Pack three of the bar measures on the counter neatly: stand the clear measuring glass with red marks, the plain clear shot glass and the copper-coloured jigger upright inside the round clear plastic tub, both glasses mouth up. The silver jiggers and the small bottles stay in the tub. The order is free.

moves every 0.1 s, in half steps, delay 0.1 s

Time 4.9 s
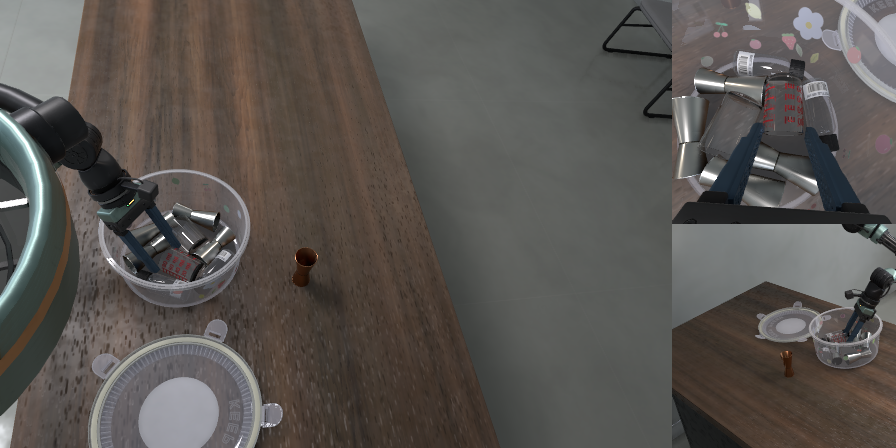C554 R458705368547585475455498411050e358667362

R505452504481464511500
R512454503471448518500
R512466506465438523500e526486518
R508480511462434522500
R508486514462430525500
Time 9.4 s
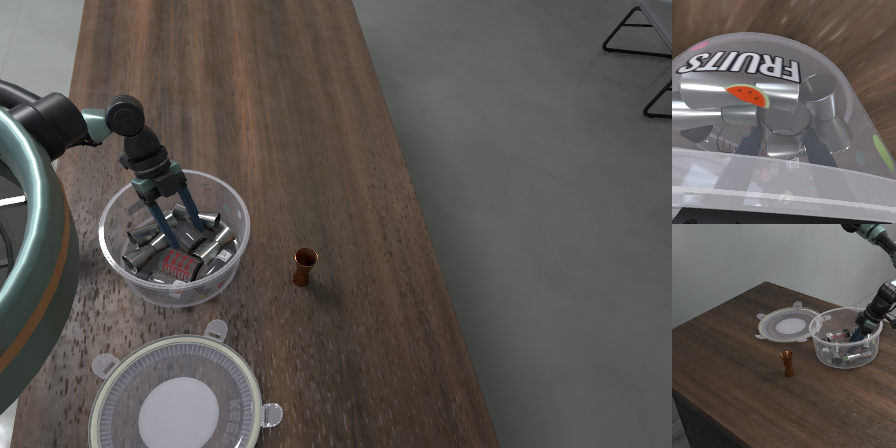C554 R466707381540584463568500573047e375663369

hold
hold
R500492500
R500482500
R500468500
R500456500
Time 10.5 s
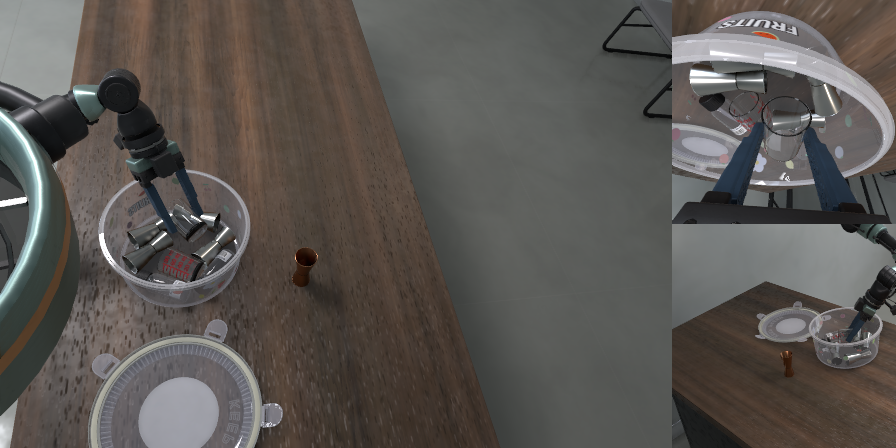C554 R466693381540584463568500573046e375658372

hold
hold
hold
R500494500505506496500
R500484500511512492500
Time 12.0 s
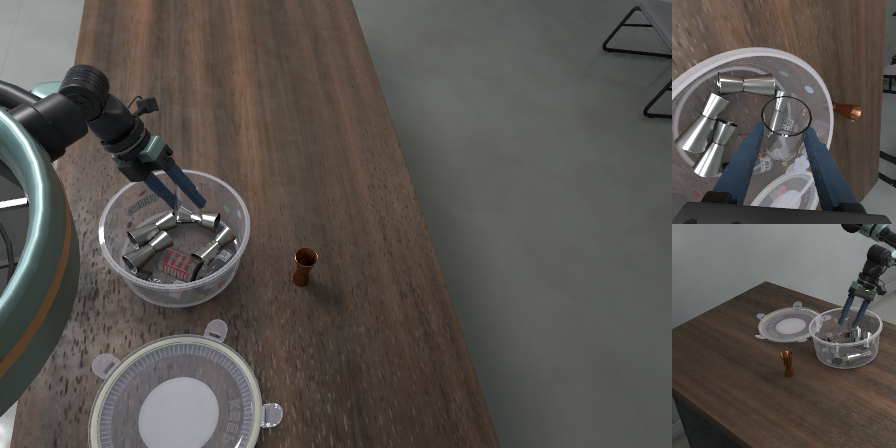C554 R468682382554584495577448463046e365656370

R506502505561556488500
R505508504563554492500
R504518502557548493500
R503528500549542497500
R503532500543536498500
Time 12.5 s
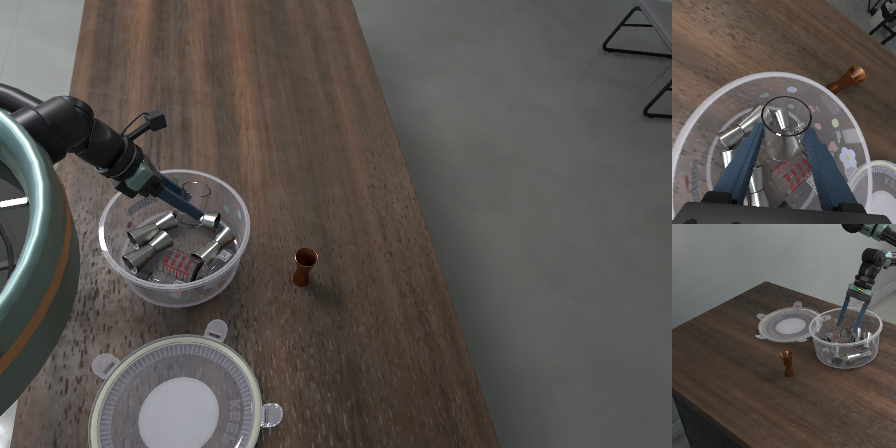C554 R469685383562578511546475415046e360658368

R503530500536530499500
R500530500526520501500
R500530500516512501500
R500518500507506500500
R500506500
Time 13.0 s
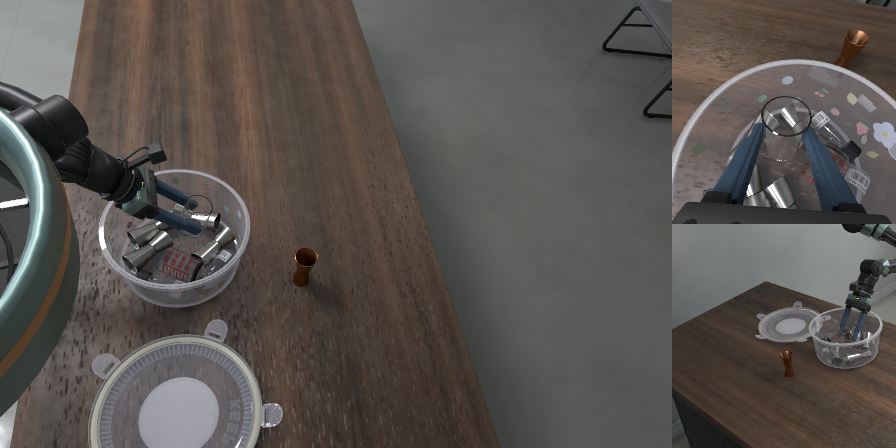C554 R470693383565574517526499404046e355661364

hold
hold
R500508500
R498518501
R498530501
R500536500
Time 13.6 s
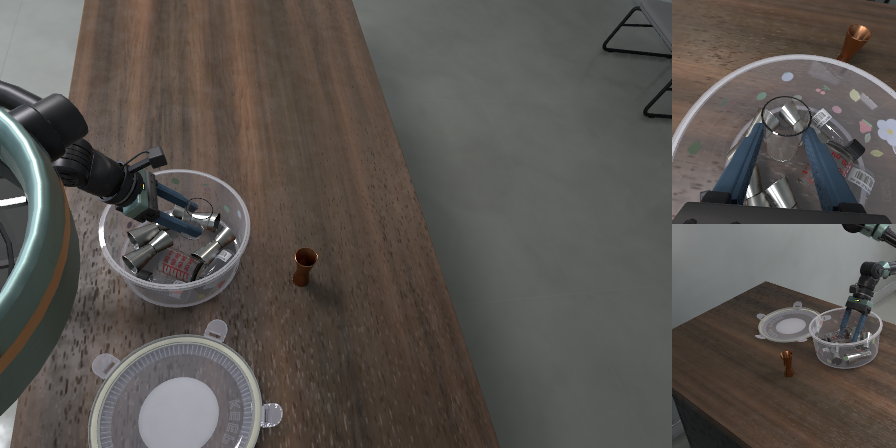C554 R470696383565574517526500404046e355663363

R500530500
R499522498
R500514500
R500510500
hold
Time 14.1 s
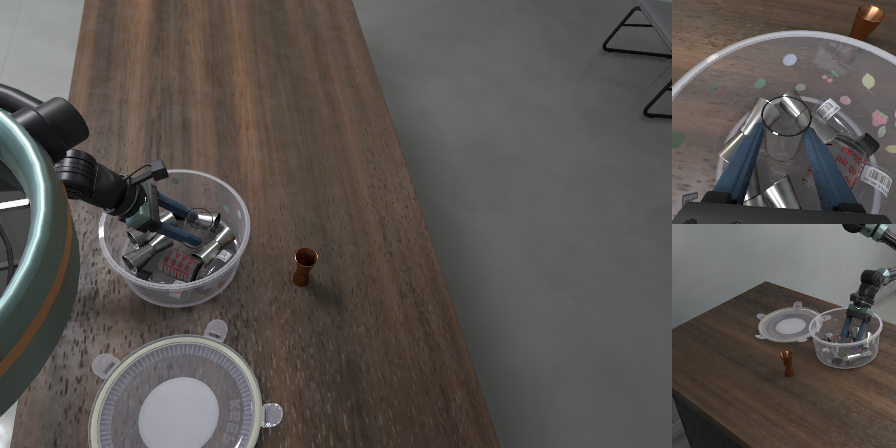C554 R470703383565574517526500404046e355666361

hold
R497504500501500502509
R494506499
R492506499
R494506499498500501509
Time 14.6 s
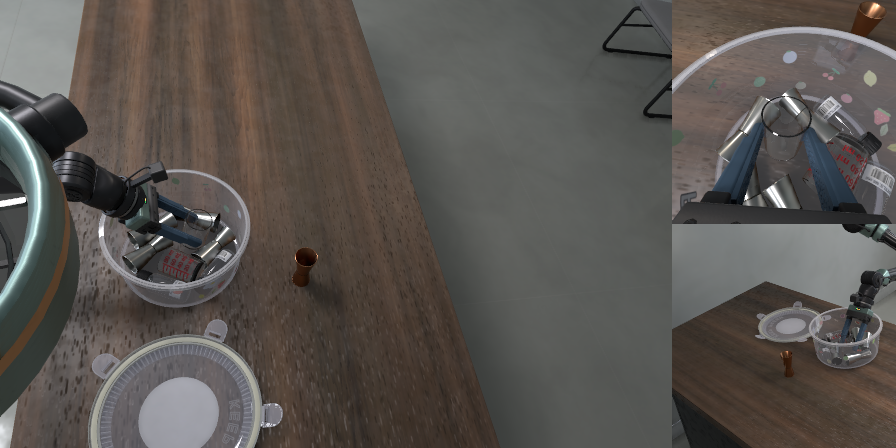C554 R469704383565574518526500404047e354666360

R494508499
R493508497
hold
hold
hold
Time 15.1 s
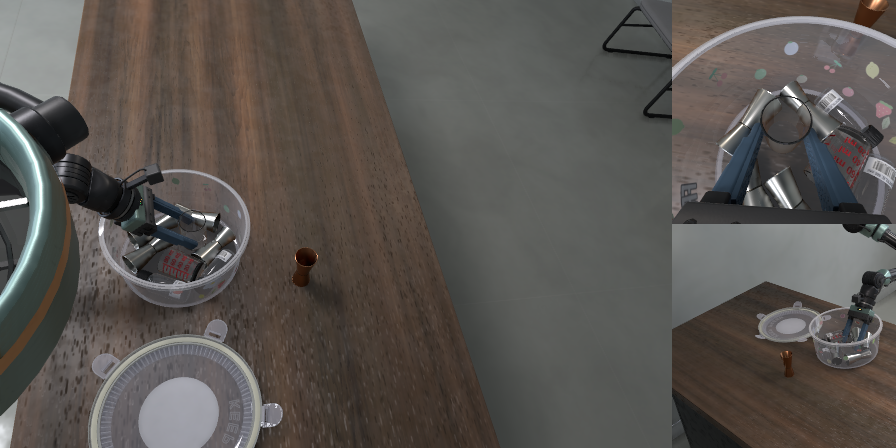C554 R468705383564574518526500404047e353666359

R500502500500500500510
R500502500500500500507
hold
hold
R497494500
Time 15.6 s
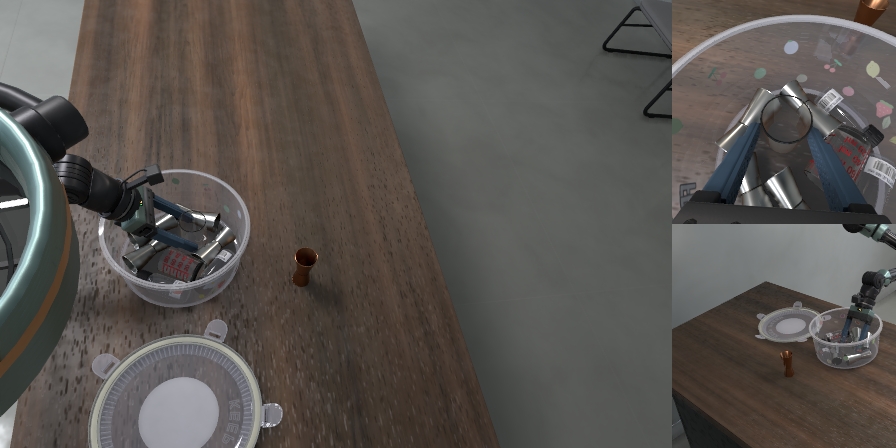C554 R468705383564574518526500404057e353666359

R490486497
R478474496501504502500
R464462494500516507500
R457464492501530512500e473448514
R459474485502540516500e480446517
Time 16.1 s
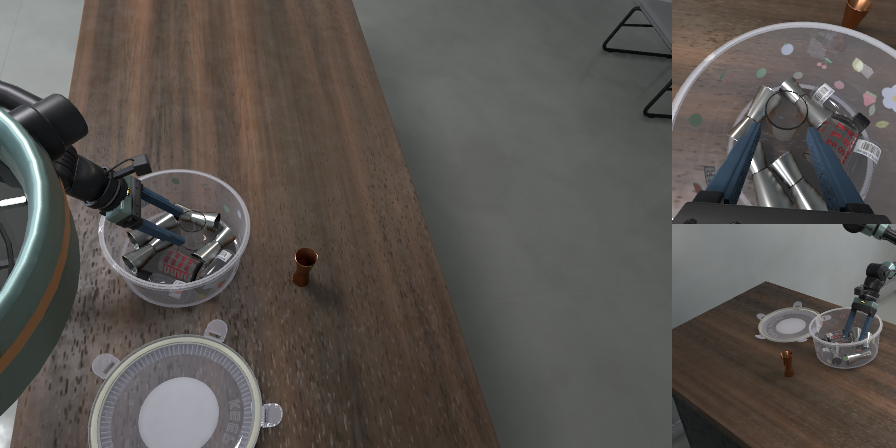C554 R460698381562577511515502401054e347658361

R468486476500548517500e495450521
R477494472499552516500
R485504469501550514500
R493514466501546512500
R499520468499536508500
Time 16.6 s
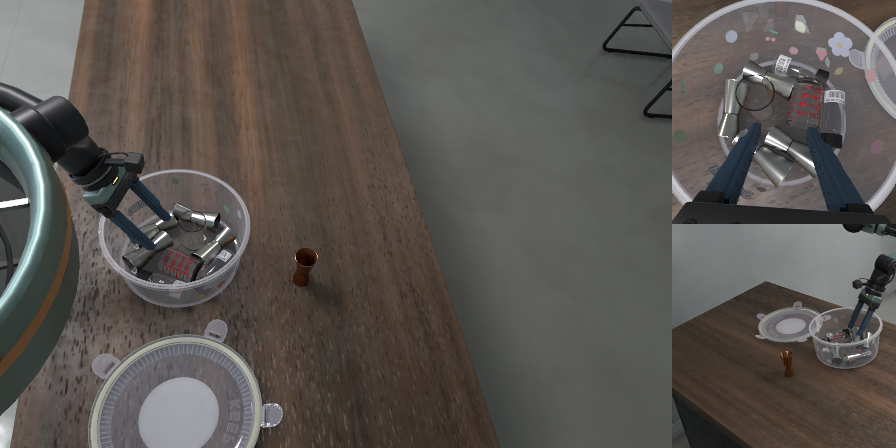C554 R455697373550585485469501405054e349649366

R504520475499524506500
R506514484500514503500
R504506492
hold
hold
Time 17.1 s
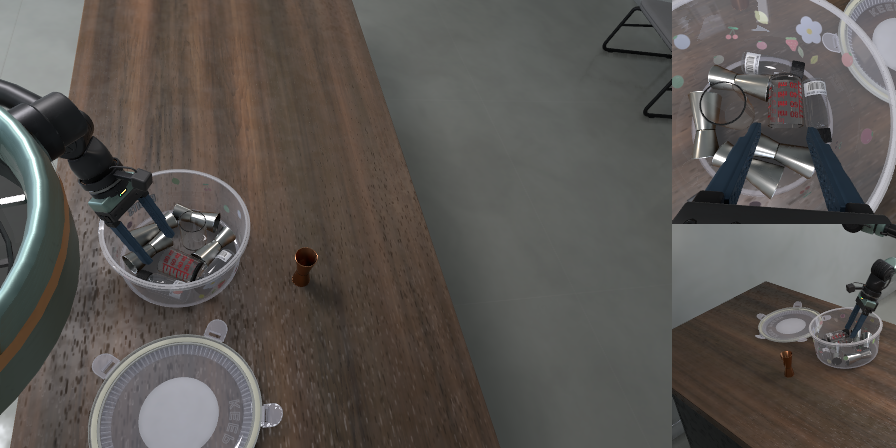C554 R455700370545587479458500409054e353649368

R503506498499502498496
R508514494
R511518492499502498500
R511518492498502497500
R509514496
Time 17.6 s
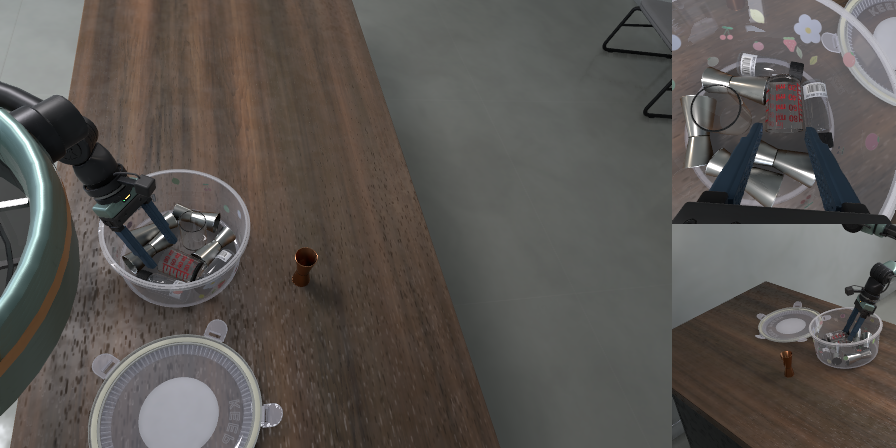C554 R457703368546586477456500410050e354651368

R507510503
R507508503
R507508503
R507508503
R507510503
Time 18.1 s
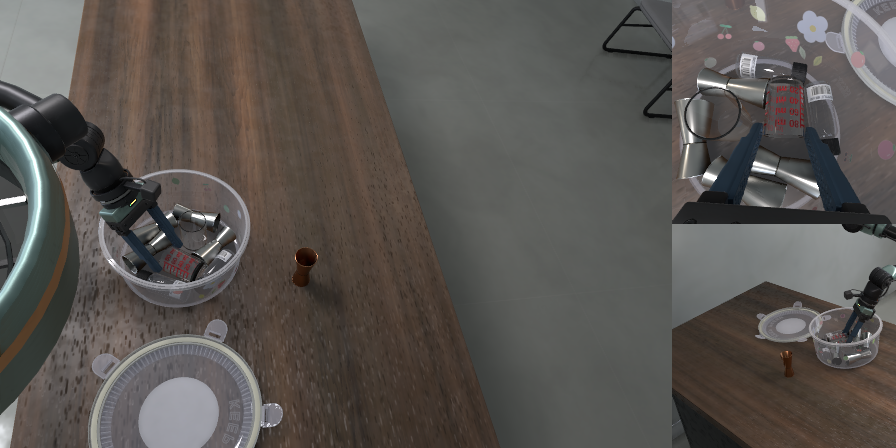C554 R459706369547585477456500410050e355653368

R506508501
R504506499
hold
hold
hold
R500500500500500500493
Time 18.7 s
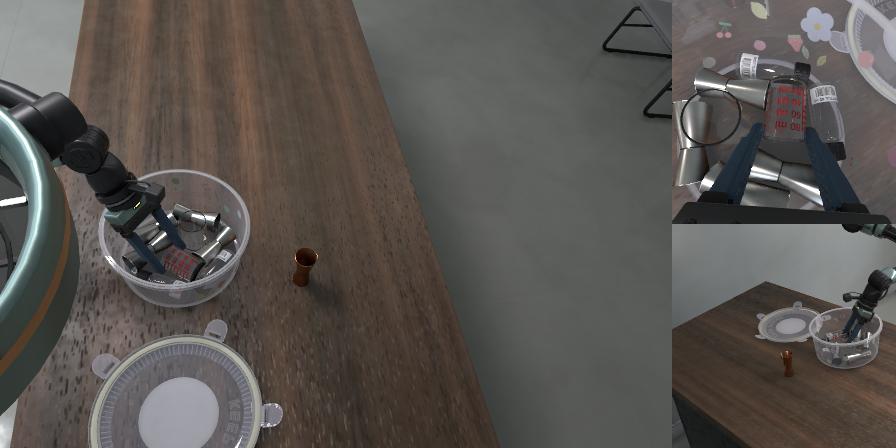C554 R460708369547585477456499410050e357653368

hold
hold
hold
R500500500500500500493
R500500500500500500504
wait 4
R497496502
R494490502
R493478500
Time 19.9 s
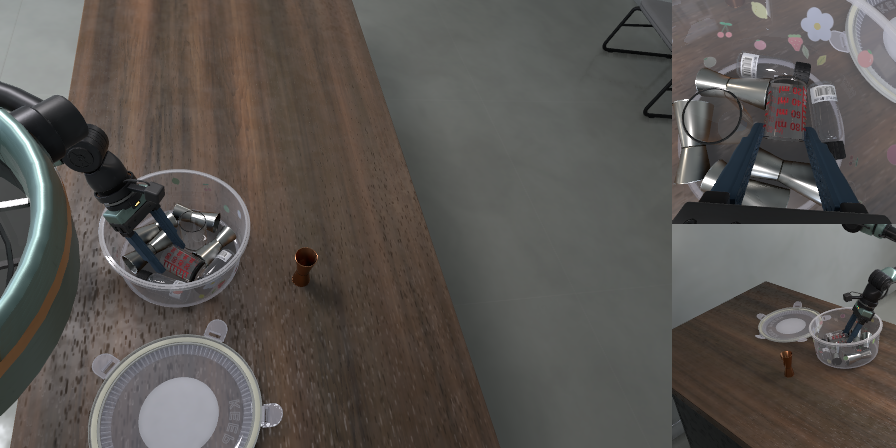C554 R460707369547585477456500410048e356653368

R495466496
R498450494
R500440497
R500452497
R500472497
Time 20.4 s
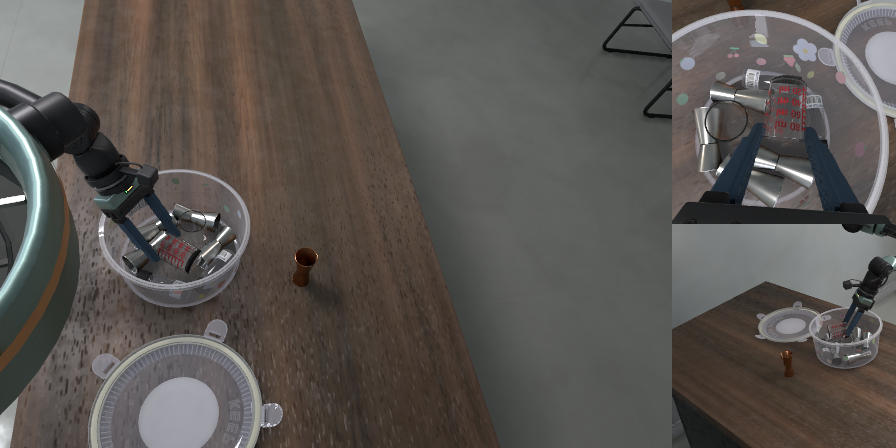C554 R459695368547585477456500410048e355648370

R502488499
hold
R500498500
hold
hold
R500496500497492500500
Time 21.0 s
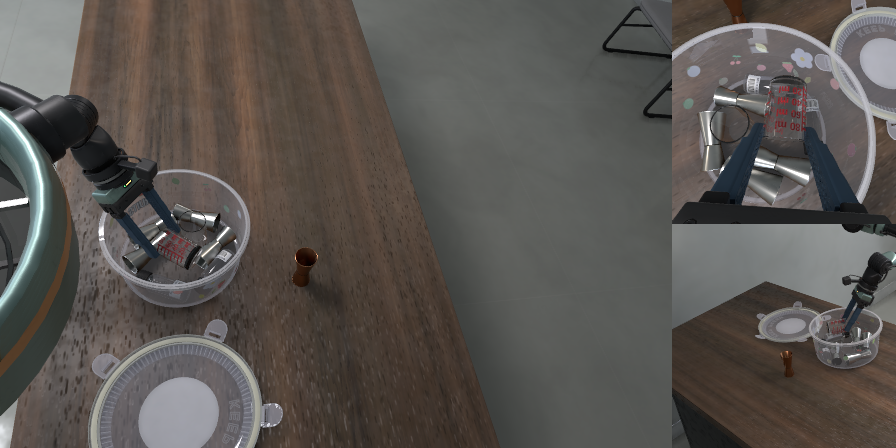C554 R459692368547585477456499410048e355646370

R503490500491482501500
R506482498481466504500
R509474496472450505500e496502498
R511470495463436507500
R512468496459430508500
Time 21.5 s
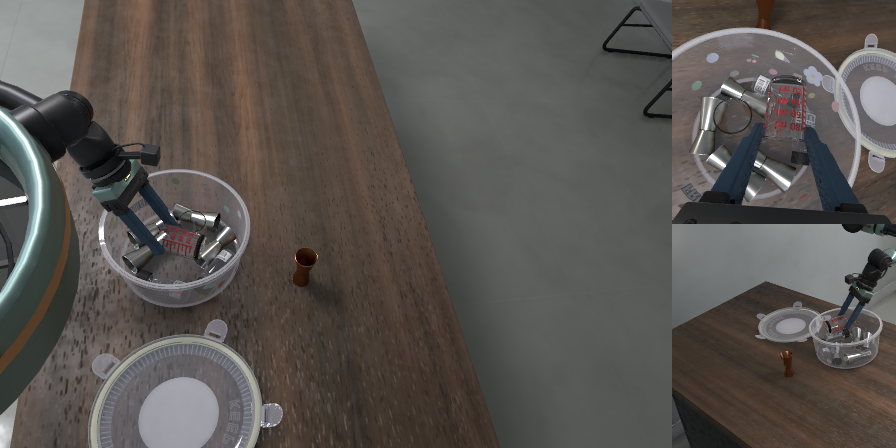C554 R461687367552583478493478403048e354646370

R512470496456428507500
R512474496453428507500
R514478495452428505500
R514480495450428506500
R511484495446428504500
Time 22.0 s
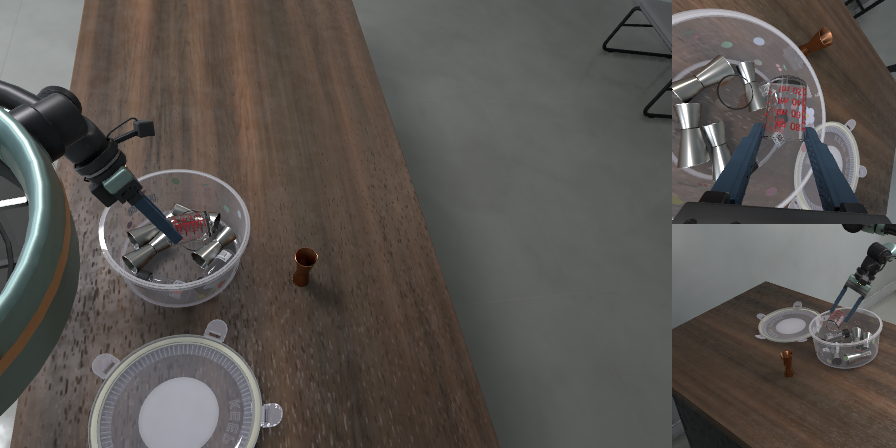C554 R465680366561577481554442438048e352645369

R511488495444430504500
R509490496444430504500e496518491
R510490497445432505500
R510492497444434504500
R508494497442434502500
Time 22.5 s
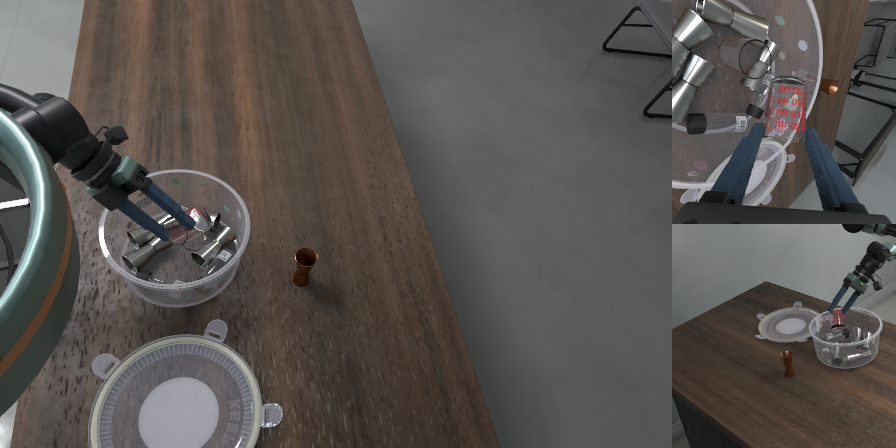C554 R467677365569570485572433518048e350649367

R506496498441434500500
R506500498438436500500
R506504498438438500500
R504506499438438500500
R503512498440442499500
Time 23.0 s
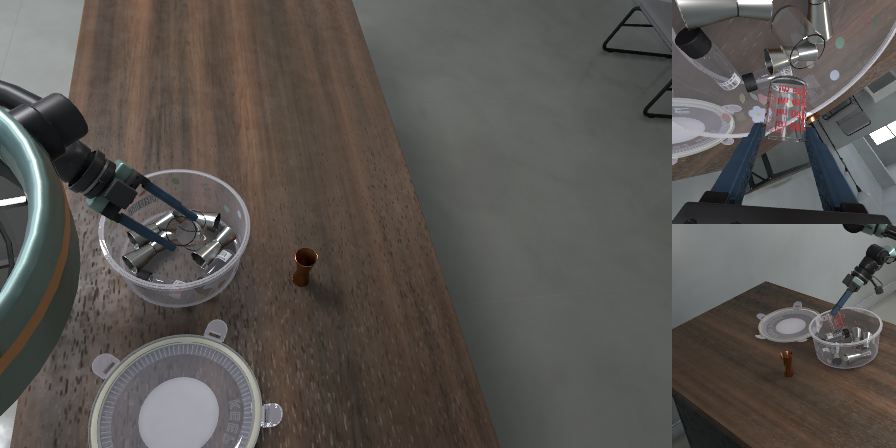C554 R469677365576564490544460580048e348654364

R502520499444448498500
R500532500454458498500
R500542503466470497500
R501550502482484498500
R500556500
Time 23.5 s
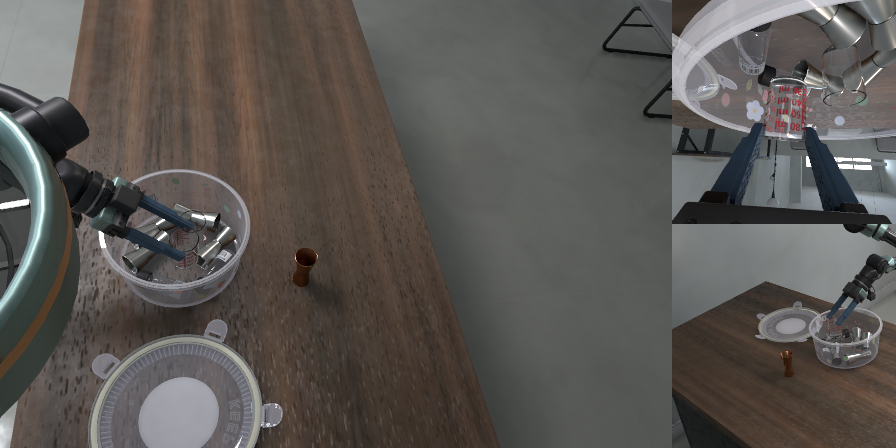C554 R469687365580559495506500600048e346668354

R499550498
R500538500
R500526500
R498516501
R498506501
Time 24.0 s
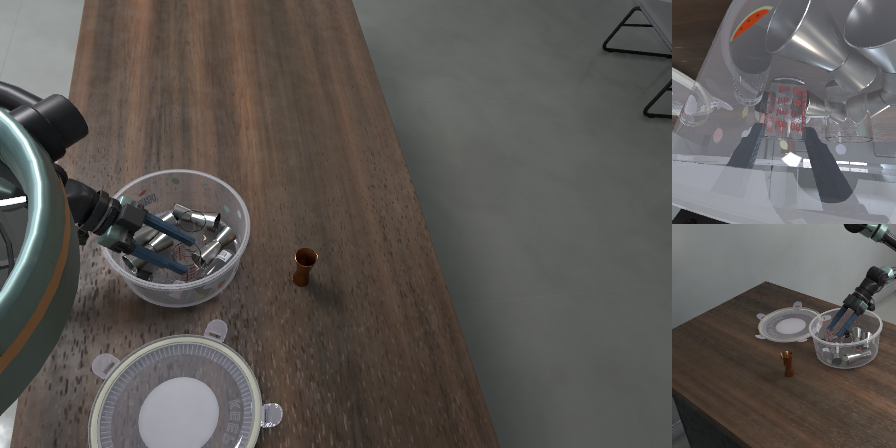C554 R469697365580559495506500600048e346671350

R500502500
hold
hold
R500502500498500501510
R500502500498500501507
hold
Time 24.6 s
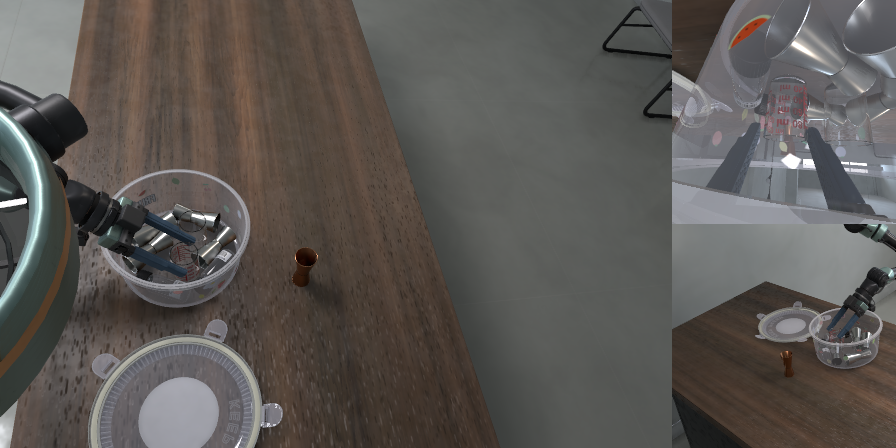C554 R469697365580559495506500600057e346671350

hold
R500494500
R499484498
R499470498
R498458501503500500500
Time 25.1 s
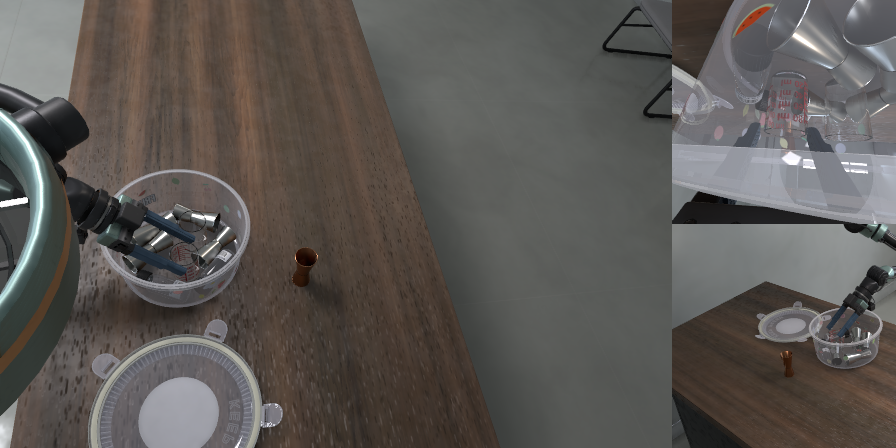C554 R469694364580560495506500600055e346670351

R503448500517512503500
R514440499538530505500
R527444500556544509500
R537458500565554512500
R544472500568558512500
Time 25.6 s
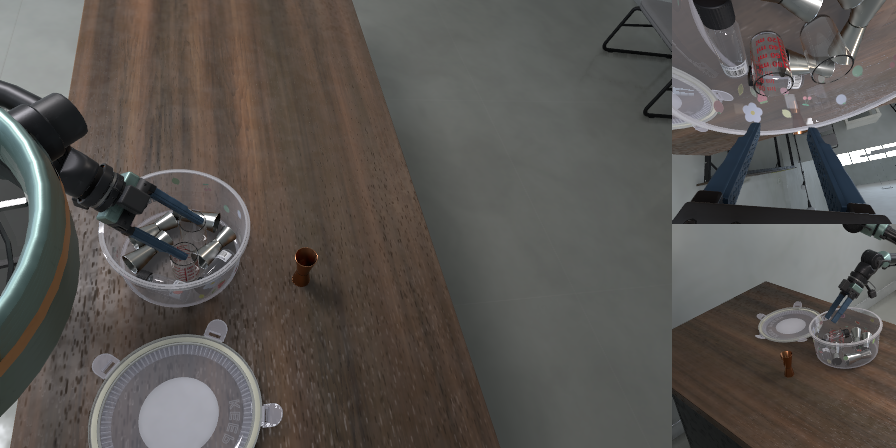C554 R474680365574567496537464586055e354655366

R546480502565560512500
R547484500563562512500
R550488501563564512500
R553492501563566512500
R554496500558566512500
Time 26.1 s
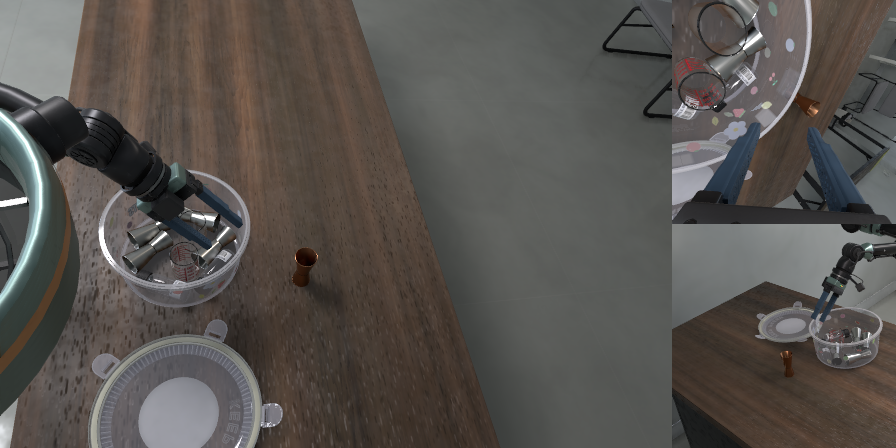C554 R486676365564576498574438525055e369639377

R556500502557568513500
R558502502555570515500
R560504501553572516500
R561506503554572517500
R557510503552568514500
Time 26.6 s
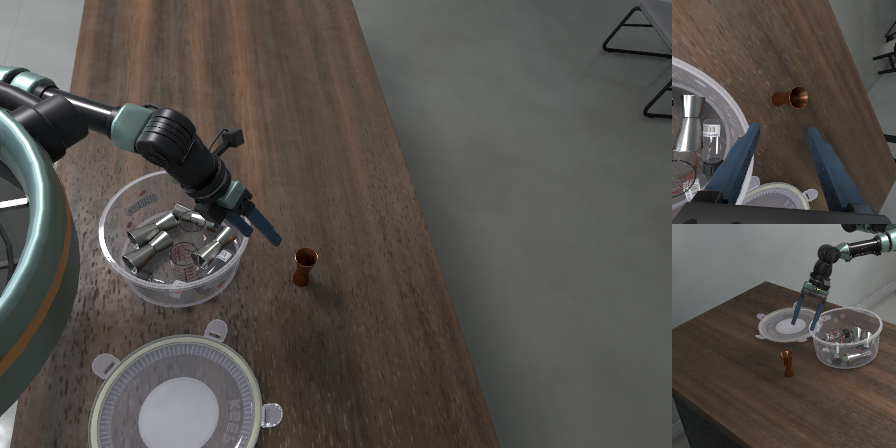C554 R504676365551586502568462437055e398623378

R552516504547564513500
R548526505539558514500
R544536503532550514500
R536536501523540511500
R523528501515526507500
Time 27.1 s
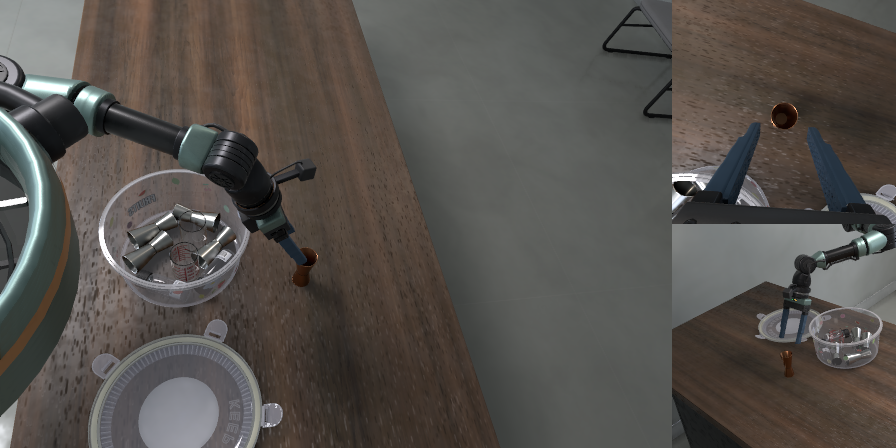C554 R517684366542590508528496404055e416622372

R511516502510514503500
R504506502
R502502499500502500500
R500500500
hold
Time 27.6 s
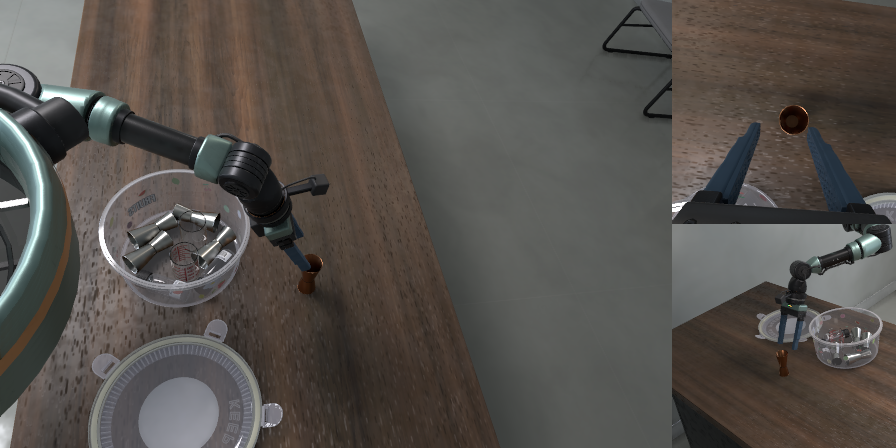C554 R519686366541591509521500402055e418623371

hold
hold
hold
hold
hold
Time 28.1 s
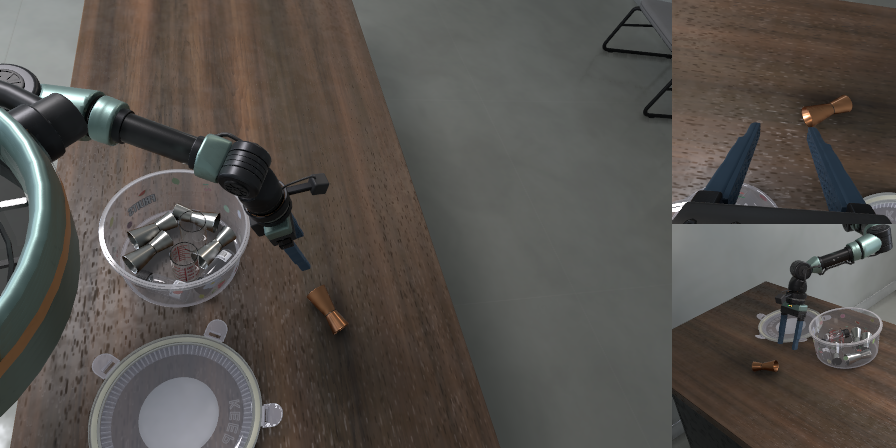C554 R519686366541591509521500402055e418623371

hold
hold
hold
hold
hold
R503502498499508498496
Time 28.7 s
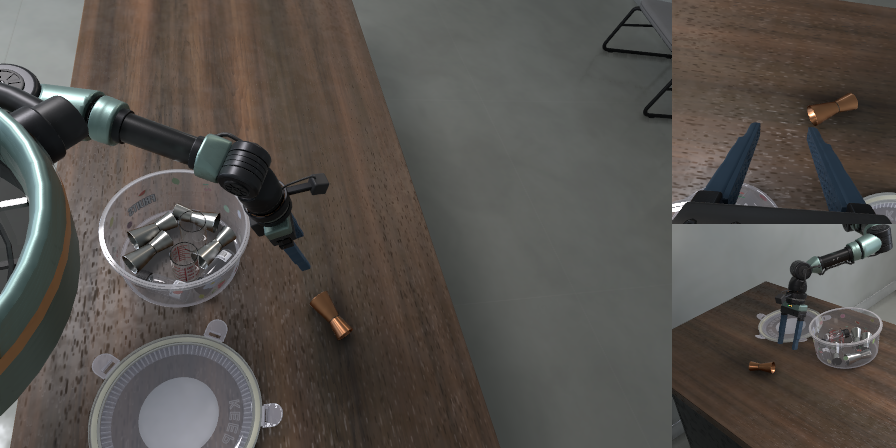C554 R519686366541591509521500402055e418623371

R507506493498520497500
R513512488496540495496
R517516483495556494500
R521522478493562490500
R522528476493564487500
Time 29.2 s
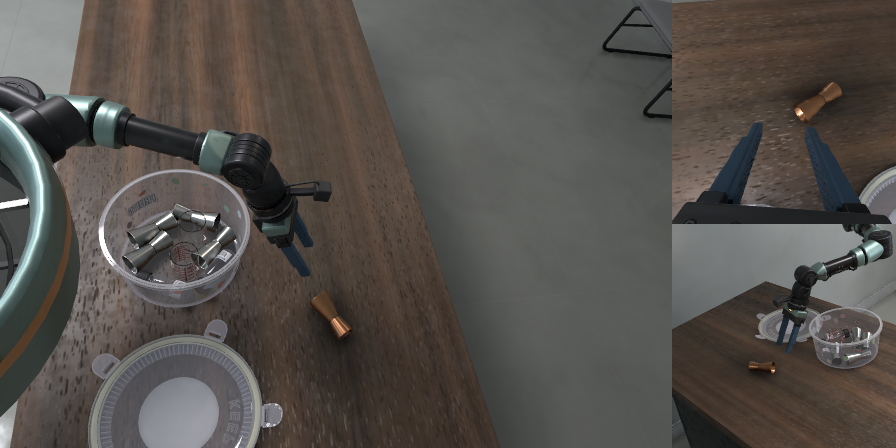C554 R522689363545589491488496401050e418628372

R522530476494566485500
R521530478494566485500
R521534478493564483500
R521536478494558482500
R517530483496544484500
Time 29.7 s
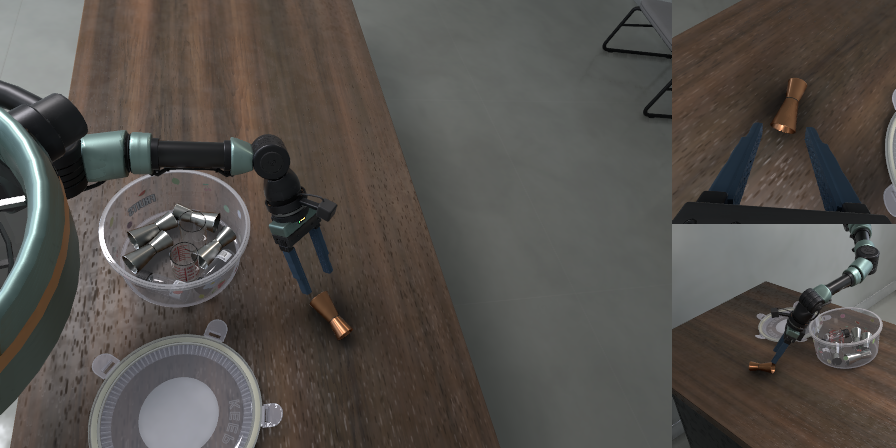C554 R528698357541580457433496426050e427641365

R512522489498530487500
R505512496500516493500
hold
hold
hold
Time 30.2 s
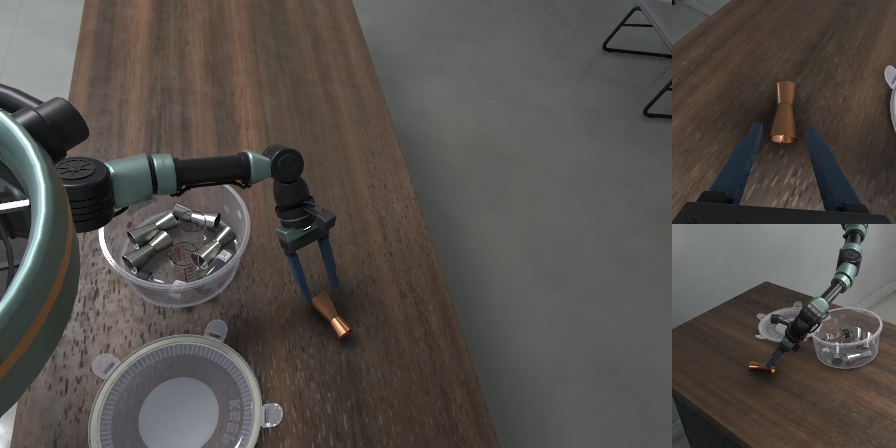C554 R530702354538576448419500441050e438643354

hold
R500510500500498500495
R500520500
R500528500500496500500
R502530499
R500526500
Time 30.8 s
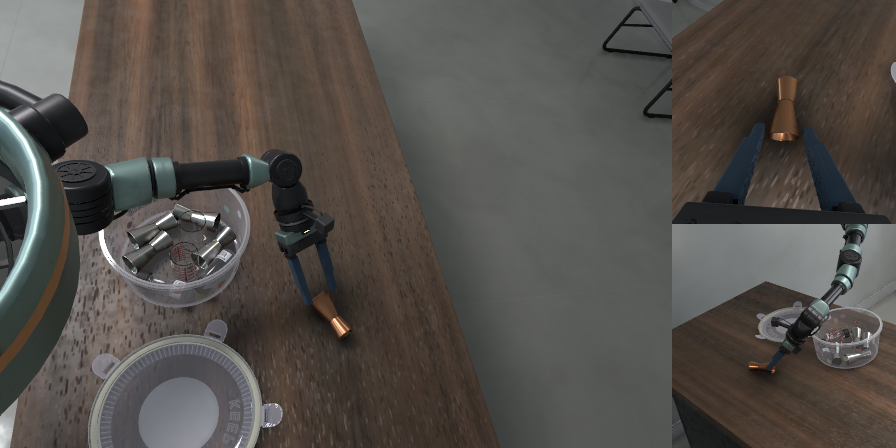C554 R530705354539576449421500439045e438645354

R500520500
hold
hold
R500500500
hold
R500500500501500502497
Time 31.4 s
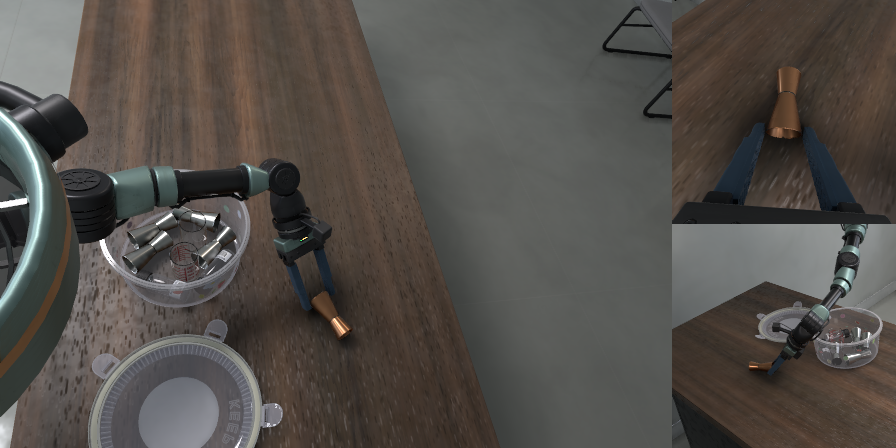C554 R530710354540576449421500439045e439646352

R500500500501500502496
R500500500500500500500
R500500500500500500497
hold
R500500500500500500496
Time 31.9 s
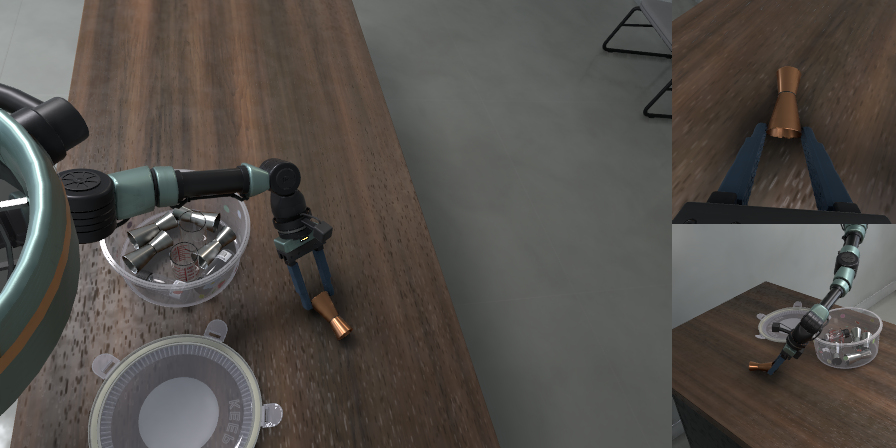C554 R530710354539577449421500439041e440646352

R500500500500500500509
hold
hold
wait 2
R502492499
R504482495
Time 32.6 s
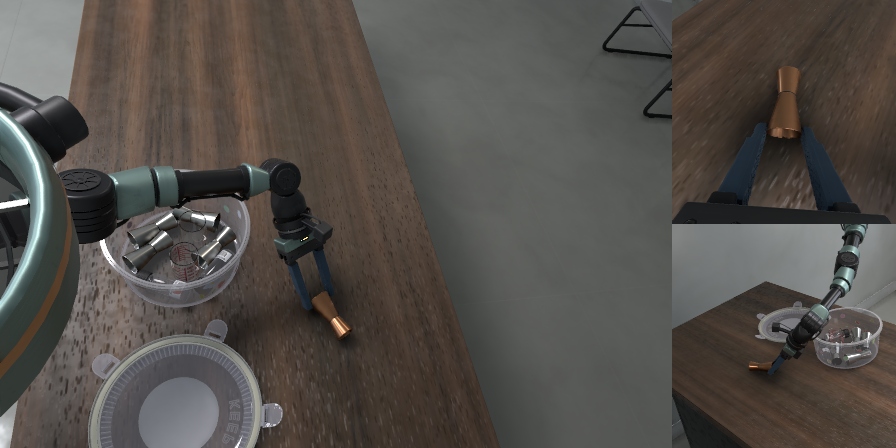C554 R530709354539577449421500439041e439646352

R507472493500500500509
R509468489
R511468485
R513470483
R516474481
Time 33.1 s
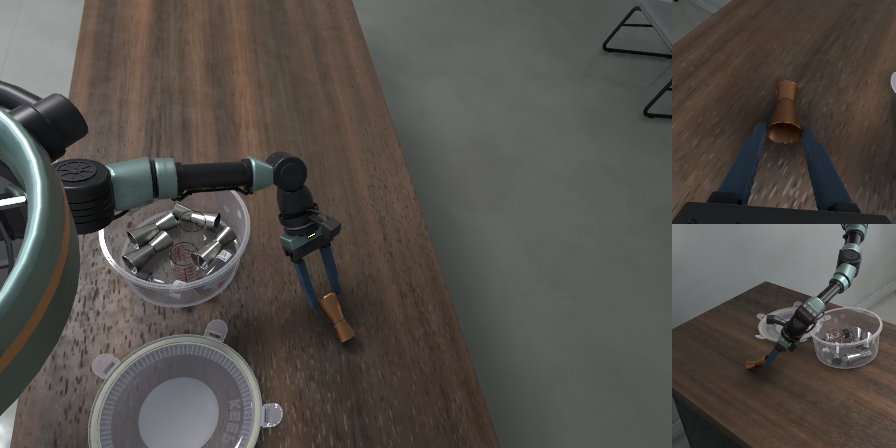C554 R532702351539577450421500439041e439643354

R516476478499500498500
R517476476
R518478477
R520484476
R520486473
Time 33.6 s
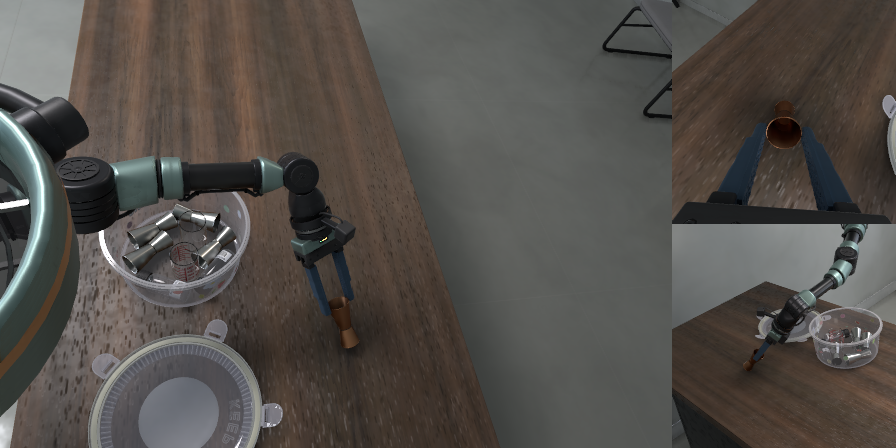C554 R537695345539577449421500439041e441641353

R522488472
R522492472
R522498472
R522500472
R520504476
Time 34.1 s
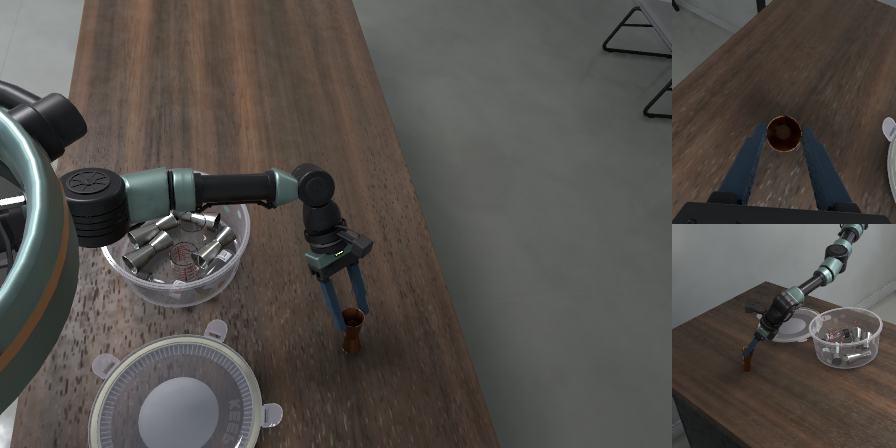C554 R544693337540576449421500439041e447638345

R514504482
R507504490501500502509
hold
R500502500500500500500
hold
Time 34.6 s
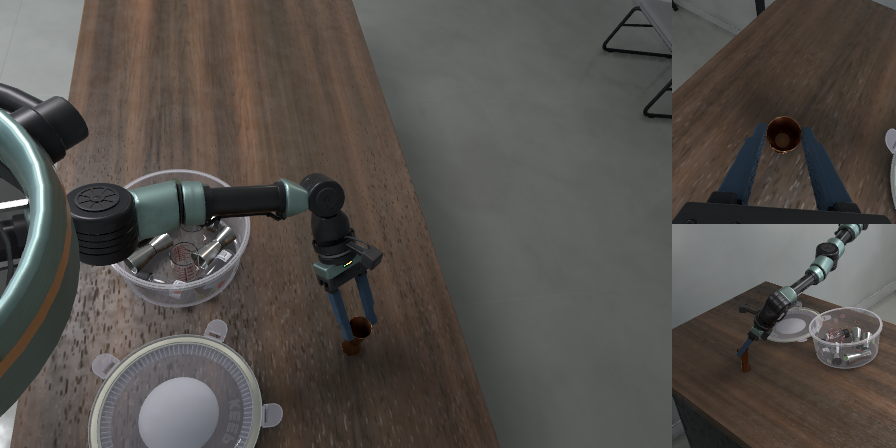C554 R546693334539577449421500439041e450637340

hold
hold
R500502500500500500506
R498500501
R497492502
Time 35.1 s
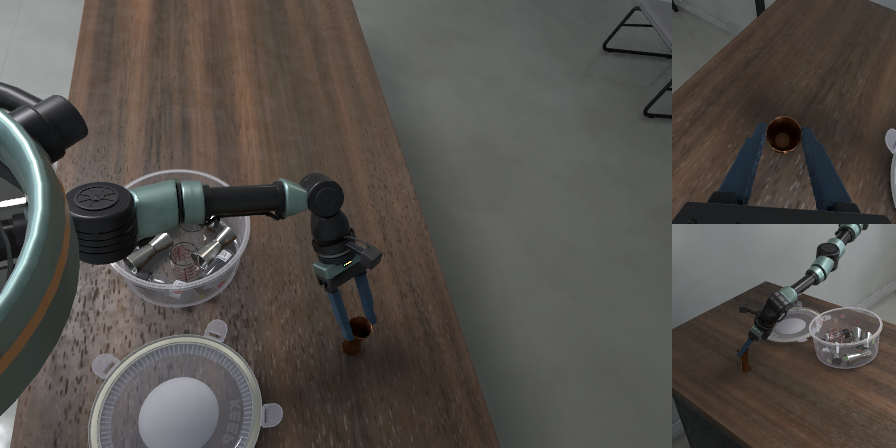C554 R546693334540576449421500439041e450637340

R495480504500496500500
R486460505500494500500
R474446509501490502500
R459444515501486502500
R445448520500484500500
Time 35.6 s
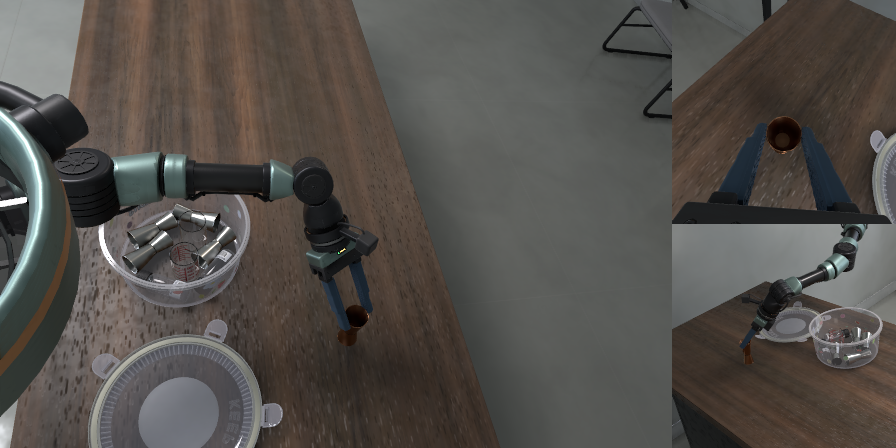C554 R541684336542577453425500434041e442636352

R434448521498480501500
R423446523500476503500
R417444525501476502500
R414446525501476502500
R414452528500476503500
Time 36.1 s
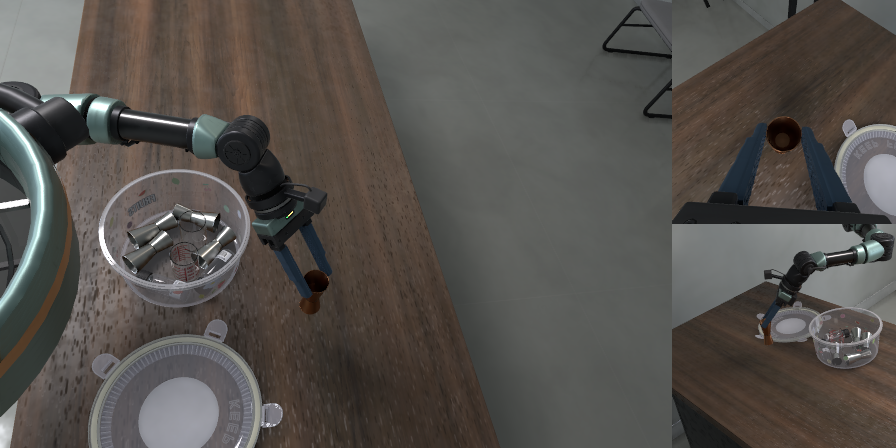C554 R519668344552578465444501417041e412628374

R412460529500476503500
R409470531498476501500
R406480531500476500500
R405490532500478500500
R403496533499480498500
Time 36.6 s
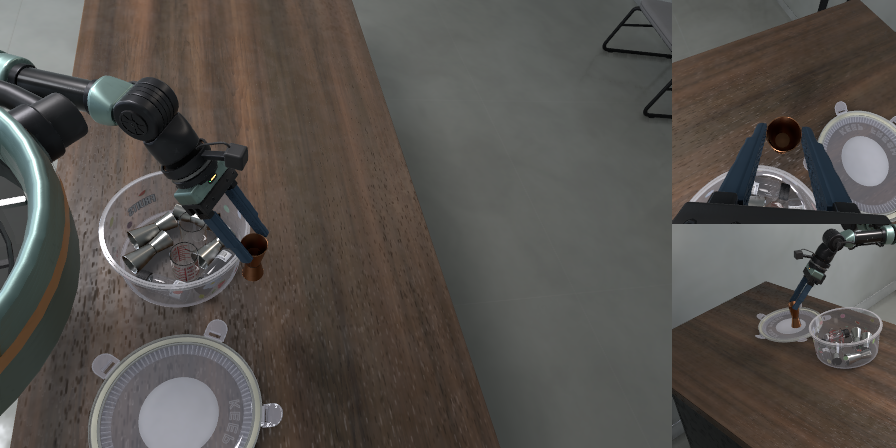C554 R493661353559578478465501407041e383623379

R403500536499480498500
R404506535499480498500
R406512533499482498500
R407520532498484501500
R415530529498488501500
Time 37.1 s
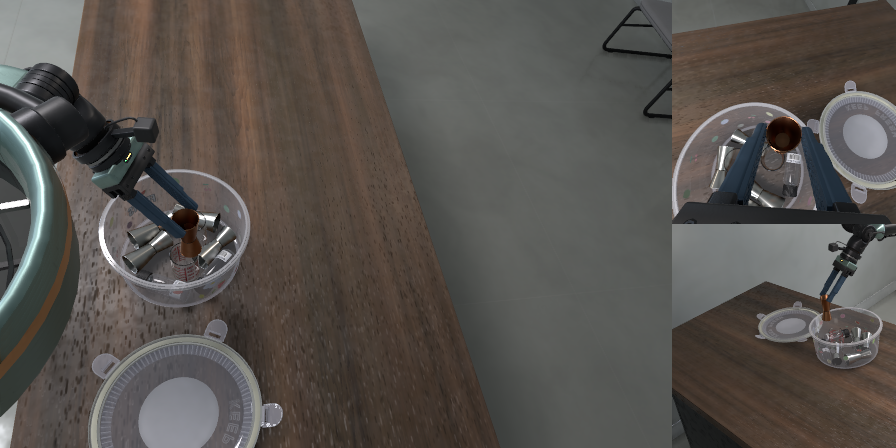C554 R467664362563577489482500402041e352626372

R432542525500492500500
R454544518500494500500
R479534508
R494522502
R498510501500500500500
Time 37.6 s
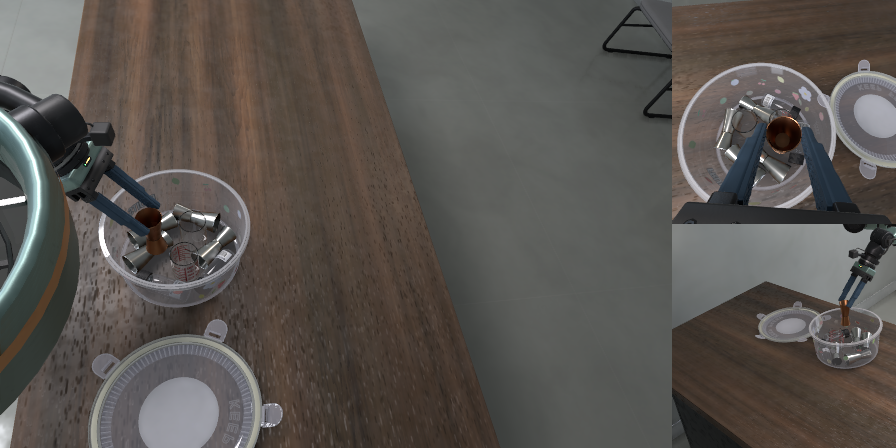C554 R456673366564577492487500401041e341633365

hold
hold
hold
R500510500
R500524500
R503540500
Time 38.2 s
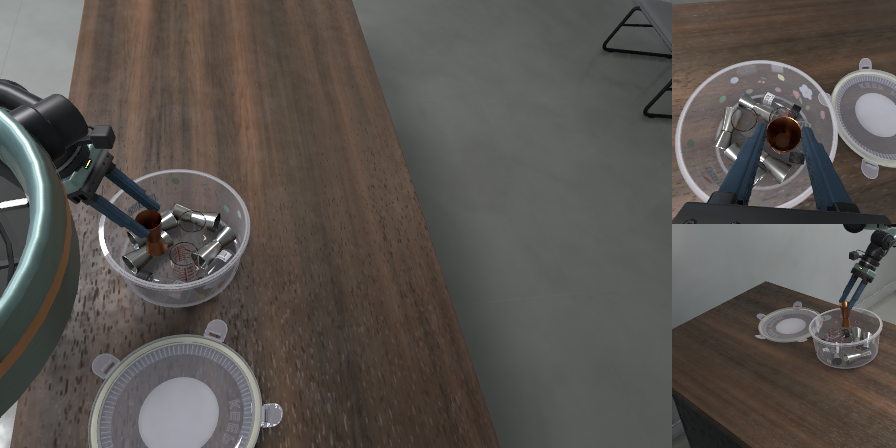C554 R456675366564577492487500401041e340635364

R503550500
R503552500e501534494
R502546499
R502538499
R500532500
